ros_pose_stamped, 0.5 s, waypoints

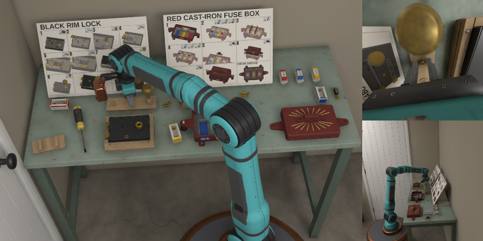R 375 574 33, 0 0 -100, -86 -51 0, 24. Camera -770 -70 1521, 58 22 -78, 31 -95 -4
pose: {position: {x: 0.3754, y: 0.5735, z: 0.0331}, orientation: {x: 0.869, y: -0.495, z: 0.000, w: 0.001}}
gripper: {position: 0.0239}

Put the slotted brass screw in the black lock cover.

pose: {position: {x: 0.3759, y: 0.5734, z: 0.0334}, orientation: {x: 0.869, y: -0.495, z: -0.001, w: 0.001}}
gripper: {position: 0.0000}
